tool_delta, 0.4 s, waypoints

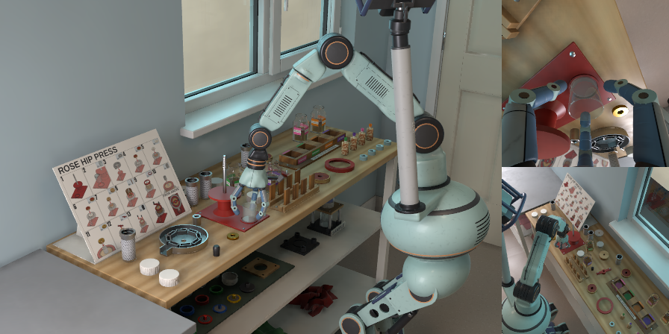R 4 1003 2002, -12 99 -11, -22 -13 -97, 64, tips 0 -40 146, 35 20 147, -35 20 147. Base. Camera 1041, 0 39 92, 100 -1 0

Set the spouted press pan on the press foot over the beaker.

R485511402501500509501t500499500i501500500m499500500
